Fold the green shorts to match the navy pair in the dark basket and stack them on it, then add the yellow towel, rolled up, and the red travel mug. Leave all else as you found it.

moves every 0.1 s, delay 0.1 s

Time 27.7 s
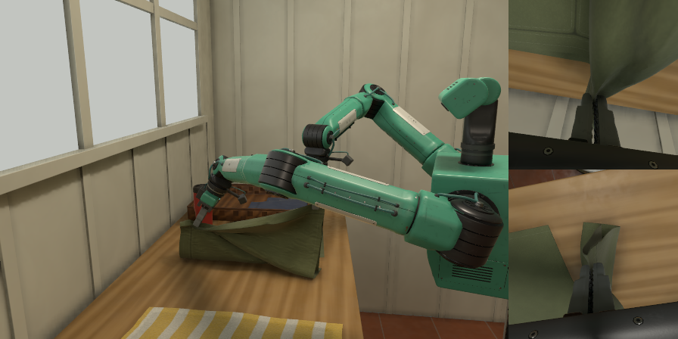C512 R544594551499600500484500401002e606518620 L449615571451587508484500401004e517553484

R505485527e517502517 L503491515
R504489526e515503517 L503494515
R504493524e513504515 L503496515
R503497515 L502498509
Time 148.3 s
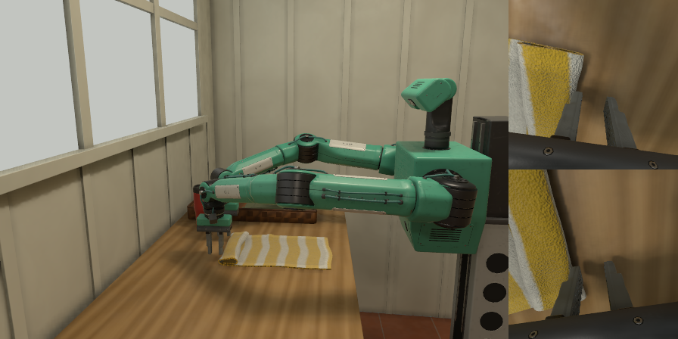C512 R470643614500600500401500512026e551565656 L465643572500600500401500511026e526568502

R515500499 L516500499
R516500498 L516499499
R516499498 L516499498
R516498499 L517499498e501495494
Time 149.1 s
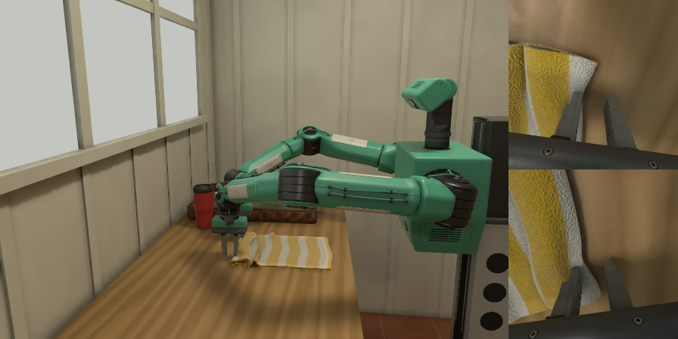C512 R483644612500600500401500512026e555559664 L478644571500600500401500511026e527564494

R516499498 L516499498
R516499498 L516499499
R516499499 L516499498
R516499499 L516499498
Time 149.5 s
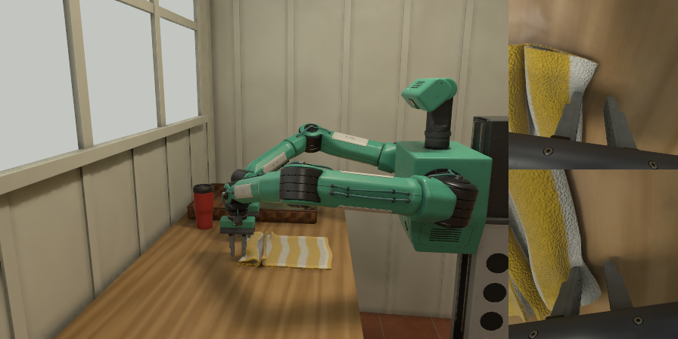C512 R488644611500600500401500512026e557558667 L483644570500600500401500511026e527563491

R516499499 L516499499
R516499498 L516499499
R516499499 L516499498
R516499499 L516499498
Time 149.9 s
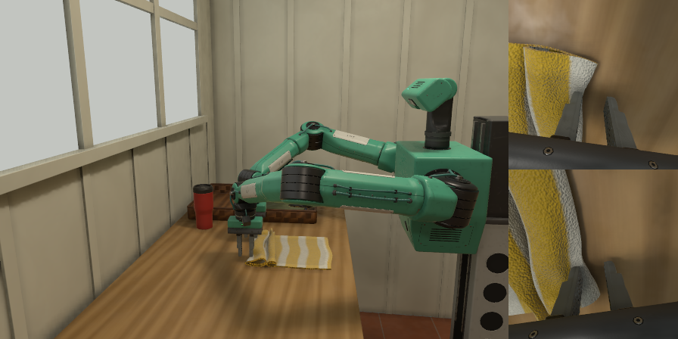C512 R495644611500600500401500512026e559555671 L490644569500600500401500511026e528561487

R516499499 L516499498
R516499498 L516499499e501497498
R516499498 L516499499e501496499
R515499499 L516498498
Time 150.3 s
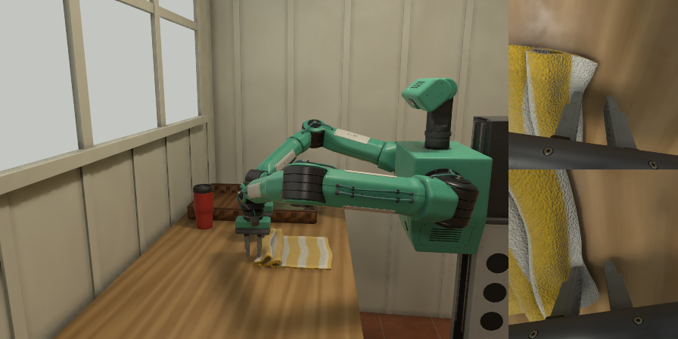C512 R502644610500600500401500512026e561553674 L497644569499600500401499511026e529559485

R516498499 L517499498
R516498498 L516499498
R515499498 L515499498
R509499499 L510499499
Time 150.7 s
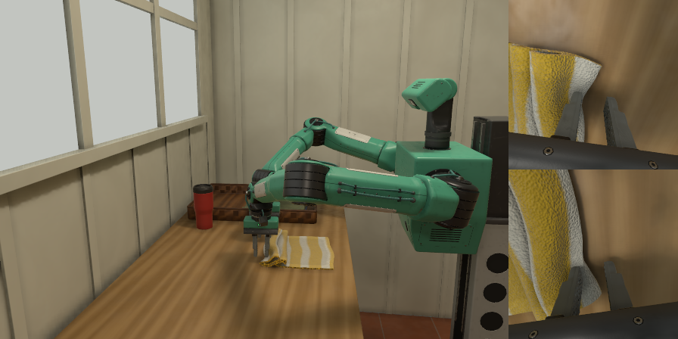C512 R508643609500600500401500512026e563552676 L503643568499600500401499511026e529558482

R504499500
hold
hold
hold
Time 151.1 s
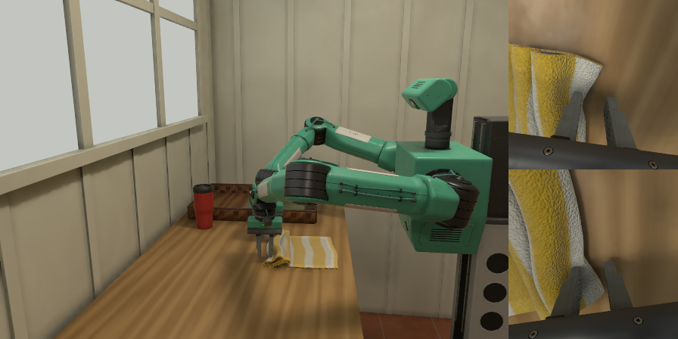C512 R509643609500600500401500512026e563552676 L505643568500600500401500511026e529558482

R501495500500500497514e498499496 L500494500499500497514
R500491500500500494500 L500490500499500493500
R500488499499500492500 L500488500500500491500
R501488499499500491500 L500488500500500491500
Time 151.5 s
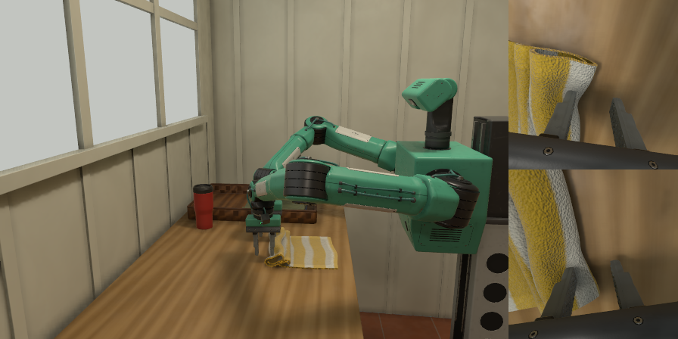C512 R509641609506600500401506512040e563551675 L504641568506600499401506511040e529559483

R501489500499500490500 L501488500499501490500
R502489500499500489500 L502489500499501489500
R503490500499500489500 L502491500499500489500e497503511
R503491500499500490500 L503491499498499490500
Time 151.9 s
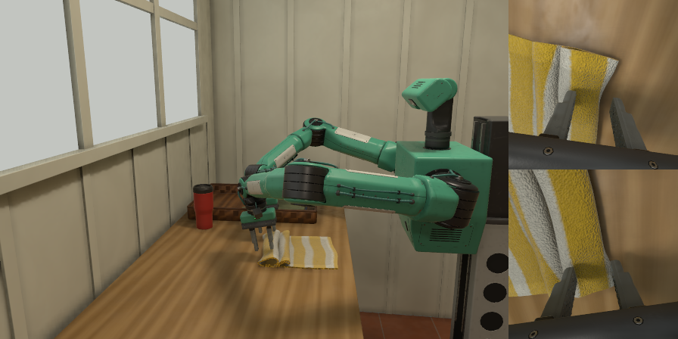C512 R509636609521598498403521512040e561553673 L505636568521598498403522512040e528560486

R504492500499500490500 L504491499498500490500
R505493500499500490500 L505493500499500491500
R505494499500500491500 L505494500500500491500
R505495499500500492500 L504495500500500492500
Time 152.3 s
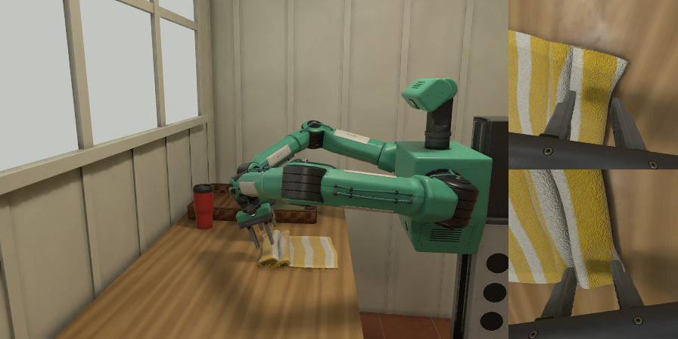C512 R511634609535594496407535511040e559556670 L506633568535594496407535511040e528562488

L503497499499500495500
hold
L502499500500500500500
hold
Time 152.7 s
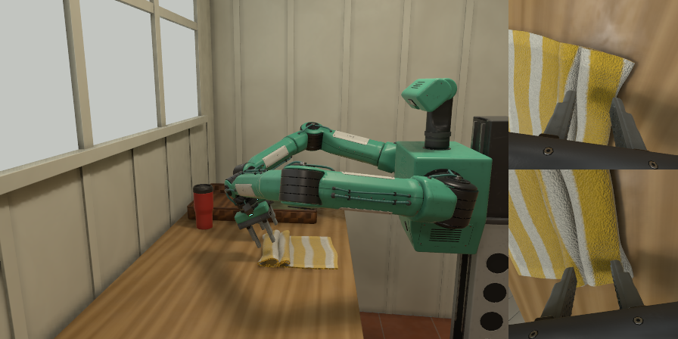C512 R511633609540592496409540511040e558556669 L506633567541591495409541511040e527563489

hold
hold
R499502500500500501500 L500502500500500502500
R497505501500500503500 L499506500500500504500
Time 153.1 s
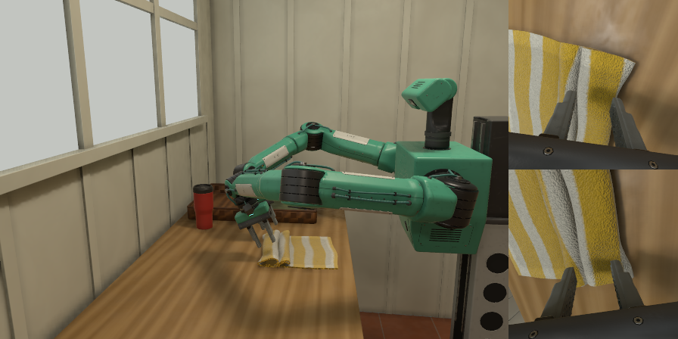C512 R511633609540592496409540511040e558556669 L507633568541591495409541511040e527563489

R496507501500500504500 L499508500500500505500
R496508501500500505500 L499509500501500505500
R496510501500500505500 L499510500501500505500
R497511501500500505500 L499511499501500506500
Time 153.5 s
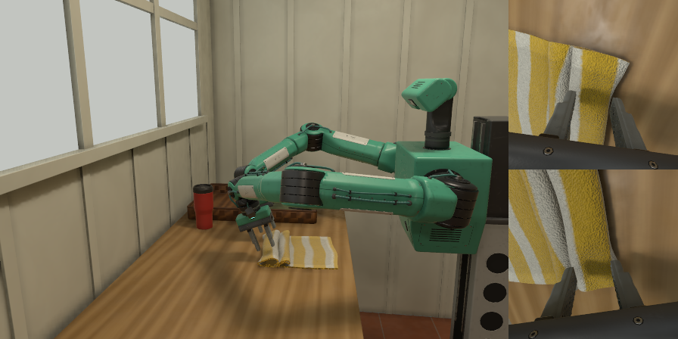C512 R509637609534594496407534511040e558557670 L506637568533594496407534511040e527563488

R499511500500500505500 L500511500500500505500e500501500
R501510500501500504500 L501510500500500504500e500500501
R501510500501500503500e498502497 L502510500500500503500
R501510499500500502500e498503497 L502510500500500502500
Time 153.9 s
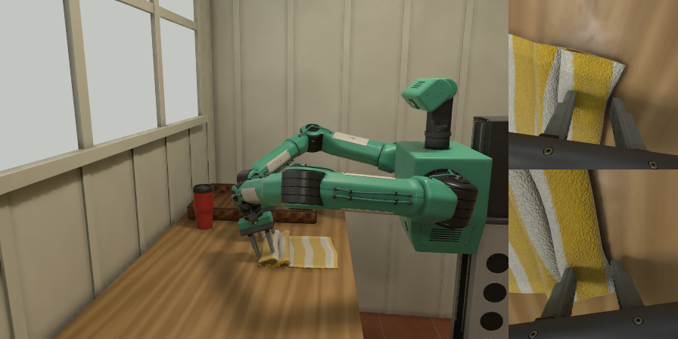C512 R509641609529596497405529511040e559558671 L505642568528596496405528511040e528563487

R502509499500500502500 L502508500500500502500
R502508500500500502500 L502507500
hold
R501500500
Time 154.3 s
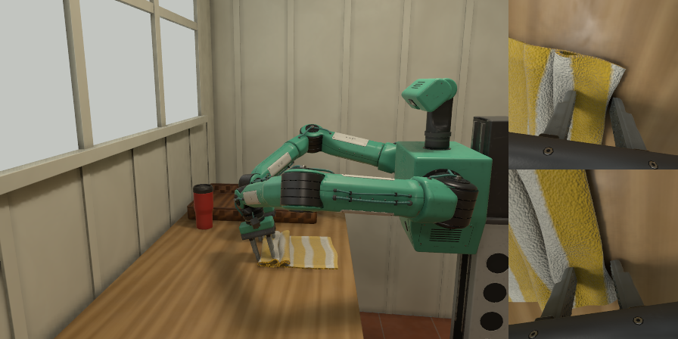C512 R509645609526596497404526511040e558559671 L506645568526597496404526511040e527565487

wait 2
R501499500500500500495 L501500500501500500495
hold
R501499500500500500495 L501499500500500500495
hold
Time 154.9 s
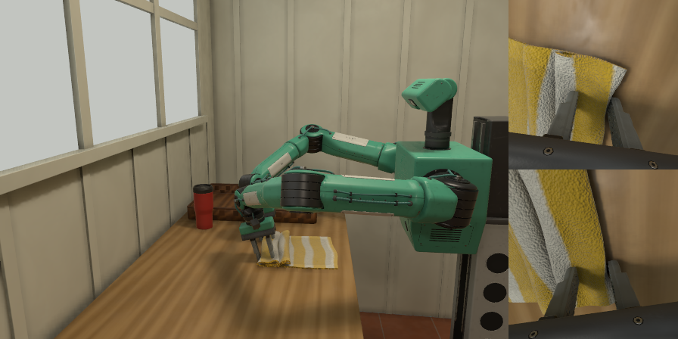C512 R509645609526596497404526511030e558559671 L506645568526597497404526511032e527565487

R501500500500500500495 L501499500500500501495
hold
R501499500500500500495 L501500500500500500495
R501499500
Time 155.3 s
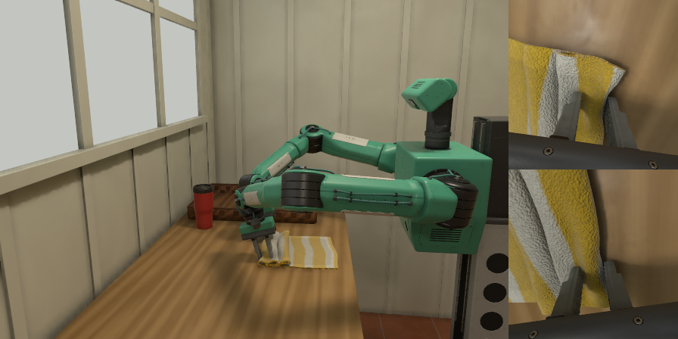C512 R509645609526596497404526511021e558559671 L506645568525597497404525511023e527565487

R501499500500500500495 L501500500500500500495
hold
R501500500500500501495 L501499499500500500495
hold
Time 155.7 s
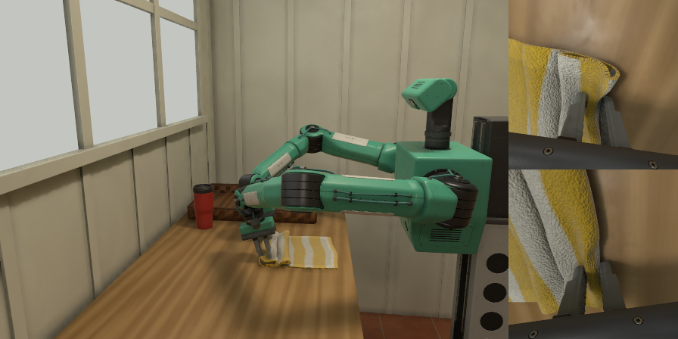C512 R509645609526596497404527511017e558559671 L506645568526597497404526511018e527565487

R501500500500500500496 L501499500500500500496
hold
L501500500500500500497
hold
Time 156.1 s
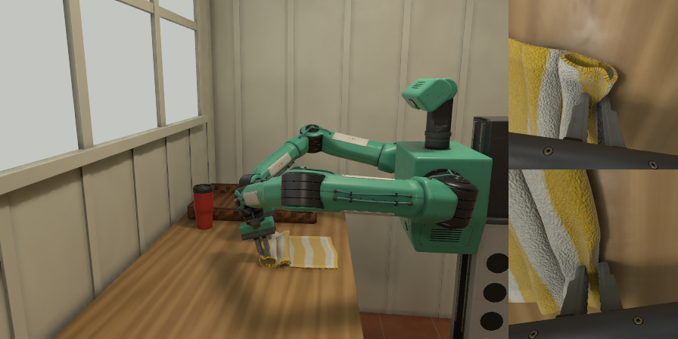C512 R509645609526596497404526511013e558559671 L506645568526597497404526511008e527565487

R501499500500500500497 L501500500500500500497
R501499500500500500497
R501500500500500500497
R501500500500500500497
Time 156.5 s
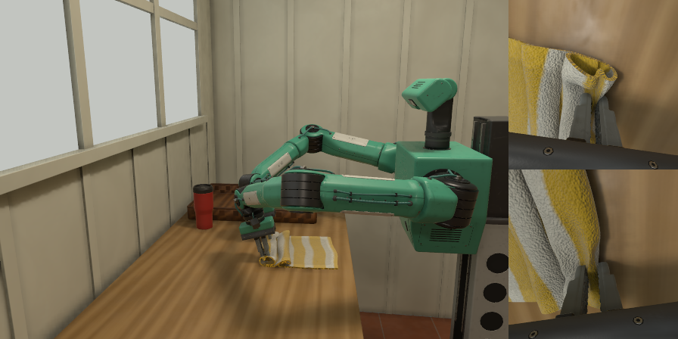C512 R509645609526596497404526511013e558559671 L506645568526597497404526512006e527565487

R501500500500500500497
R501500500500500500497
R501500500500500500497
R502499500500500501497
R502499500500500501497
R501500500500500500497
R501500500500500500497
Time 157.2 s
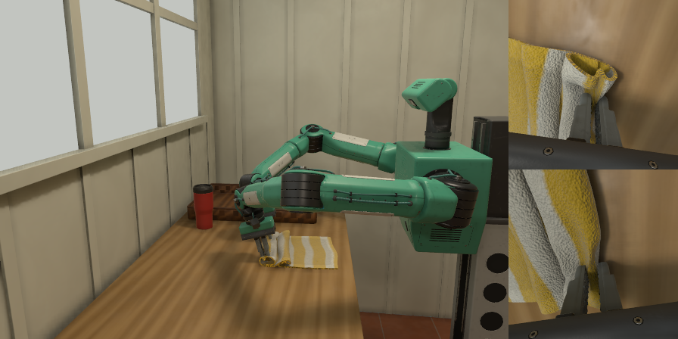C512 R509645609526597496404526511012e559559671 L506645568526597497404526512006e527565487

R501500500500500500497
R501499500500500500497
R498499500501500501497 L499499500500500501500
R494498500501500502497 L495498500500500503500
R491497500501500503497 L490497501500499504500
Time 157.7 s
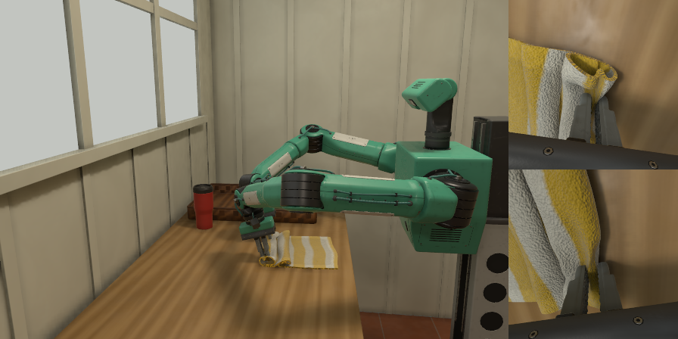C512 R508645609525597497404525511012e558559670 L505645568525597497404525512006e527565487

R489496500501500504497 L487497501500499504500
R487497500500501504497 L487498501501500504500
R485498501500501503497 L486499501
R485499501500500503497 L484499502500500502500
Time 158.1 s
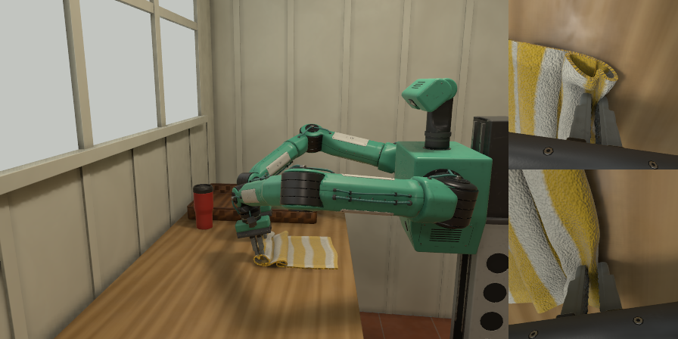C512 R504644609521598498403521512012e558559669 L501644568520598498403520511006e527564488

R484499501500500503497 L483499502500500503500e498500511
R483499501501500503500 L483499501500500503500
R483499501501500502497 L482498501500500503500
R483500501500500502500 L482499502500500503500
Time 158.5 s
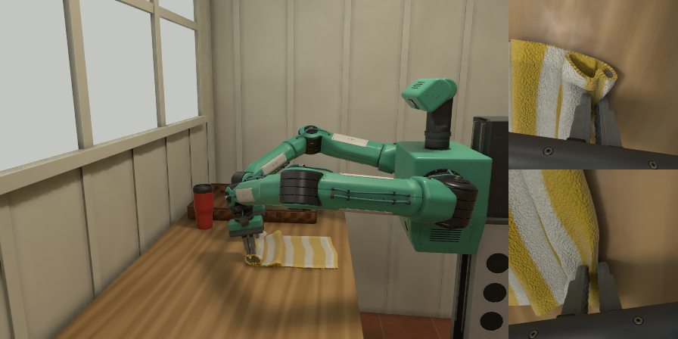C512 R496644610517599499402517512011e556560665 L492644569517599498402517511006e527565491

R482500501500500503500 L481499502500500503500
R482499502500500503500 L482499502501500503500
R483499502500500503500 L483499502501500503500
R484499501500500503500 L483499501500500503500e498502513
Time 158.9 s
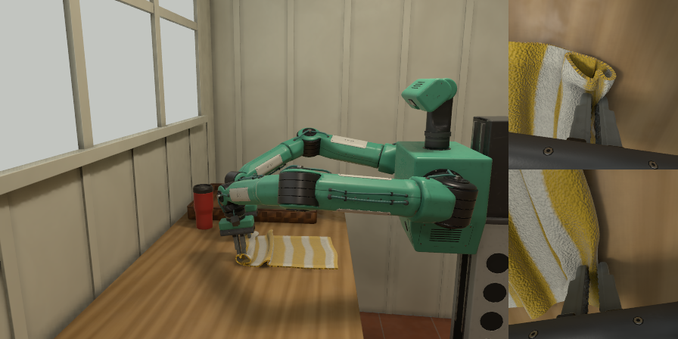C512 R488644611514599498402514512011e554562662 L484644570513599499402514512006e526566495

R484499501500500503500 L483499501500500503500
R485499502 L484499501
R487499502501500502500 L486499501500500502505
R488499501501500502500 L487499501500500502500
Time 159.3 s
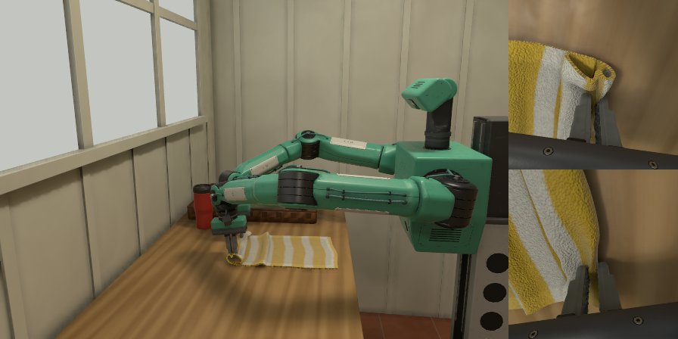C512 R481644612511599499401511512011e552564658 L477644571511599499401511512006e526567499

R489499502500500502500 L489499501500500502500
R492499501500500502500 L492499501500500502500
hold
hold
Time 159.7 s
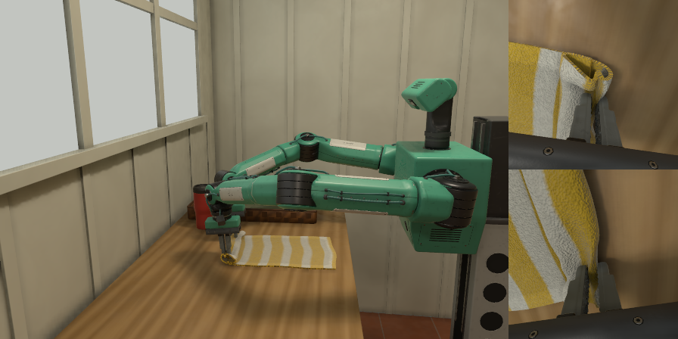C512 R476644612509600499401509512011e551565656 L472644571509600499401509512006e526568501

L501499499
hold
R501498501500500501500 L502498500500500501500
R502494501500500503500 L503494500501500503500
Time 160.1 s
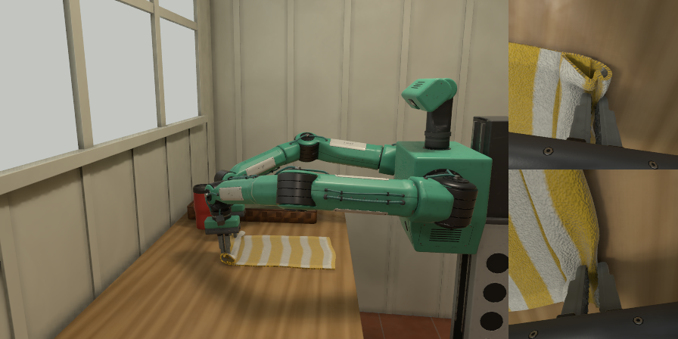C512 R476644612508600499401508512011e551565656 L473644571508600499401508512006e526568500

R504491500500500505500e503489505 L504491500501499506500
R505490499501500507500 L505490500501499507500
R505489500501500507500 L505490500501500507500e502489493
R505490500500500507500 L505490500501500507500
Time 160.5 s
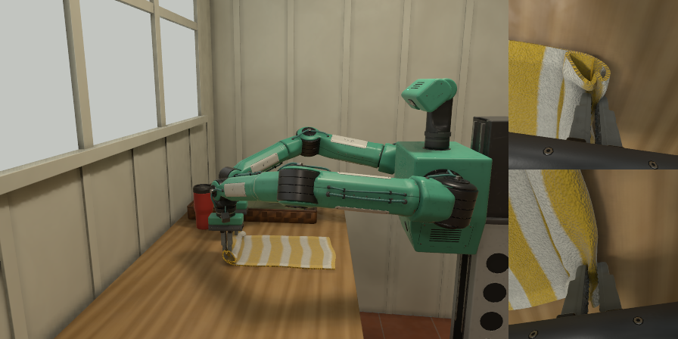C512 R478640612500600501401500512011e554559660 L474640571499600500401499511006e527563496

R506491500500500508500 L506492500500500507500
R507493500501500508500 L507493499501500508500
R508493500501500508500 L508493499501500508500
R509493499501500509500 L509493499501500509500
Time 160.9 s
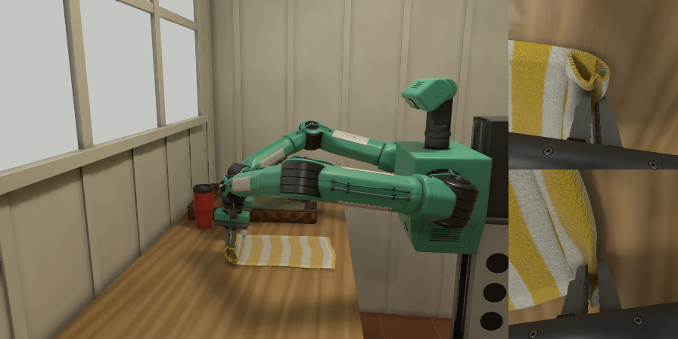C512 R480638612488599502401488512011e557553666 L476638571488599502401488511006e528558491

R510493499501500509500 L510494499501500509500
R510494499501500509500 L511495499501500509500
R511495499501500509500 L512495499501500509500e504488494
R511496499500500509500 L512496499501500509500
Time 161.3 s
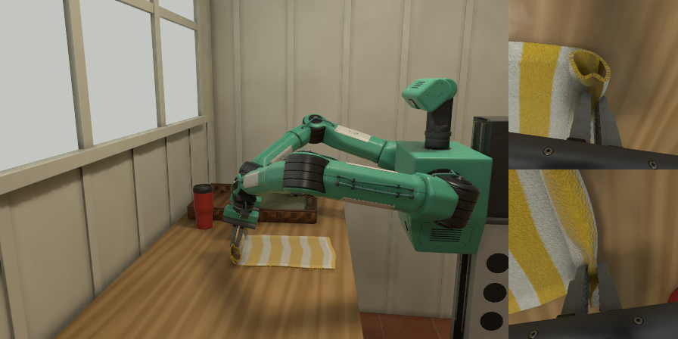C512 R484635612475597503404475511011e561547670 L480636571475597503404475511006e530553487

R512497499500500510500 L512497498501500510500
R511499499501500510500 L512499499501500510500
R511500498501500509500 L512500499500500509500
R511501499501500509500e504498505 L512501498500500509500
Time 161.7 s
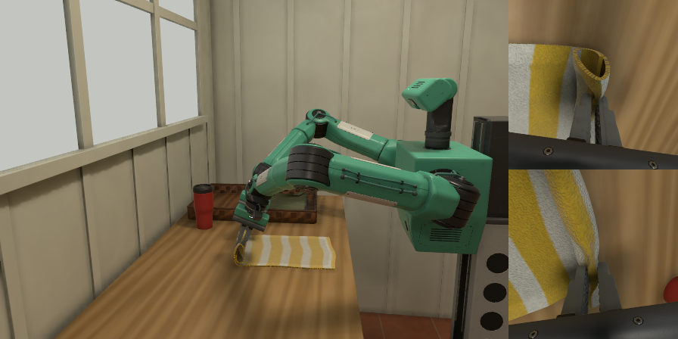C512 R488635611463593504408463511011e564544672 L484635570463593505408462510006e531550484

R511502500501500509500e503503507 L511502498501500509500
R511503500501500509500e501507507 L511503499501500509500
R510503499501500509500e500506505 L511503499501500509500
R510503499501500509500 L511504499500500509500
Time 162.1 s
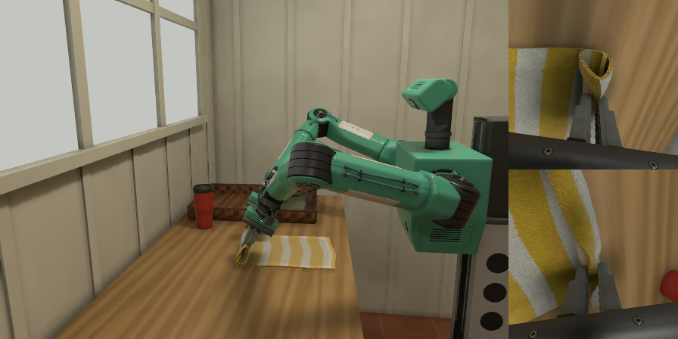C512 R493636611450586506414449510011e566543675 L489636570449586506414449509006e532548483

R510504499501500508500 L510504499500500508500e499500504
R509505499501500508500e498511505 L509504499501500508500e499501504
R508505499501500507500e498517508 L508505499501500507500
R507505499500500507500e498518508 L508506499501500506500
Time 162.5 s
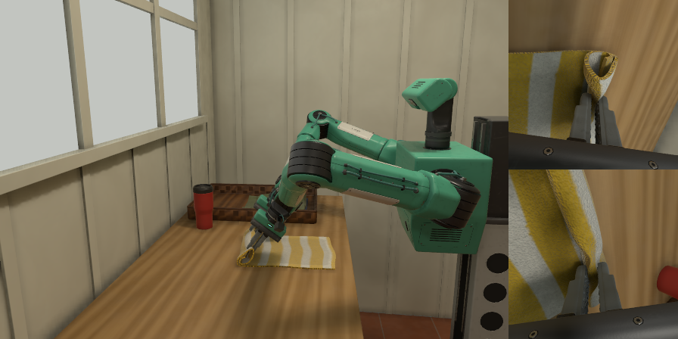C512 R496638610441580507420441509011e566545677 L492638569441580507420440509006e532548484

R506506500500501506500e498516506 L507506499500500506500
R506505500501501506500 L506505499500500506500
R505504499501500504500 L504504499500500505500
L503501500
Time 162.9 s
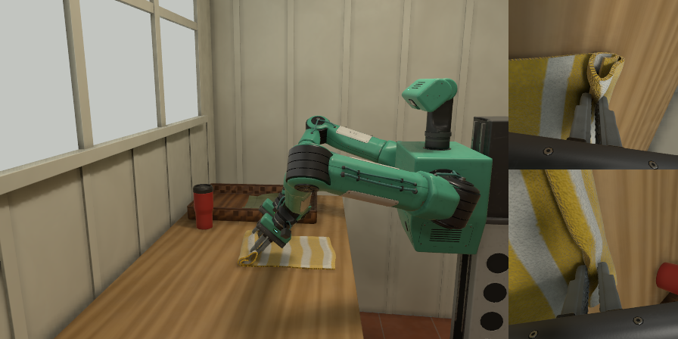C512 R498641610434575508426434509011e566551679 L495641569434575507425434508006e531550485

hold
L501499500
hold
R500498500500500501533 L500498500500500500538
R498497500 L498497500
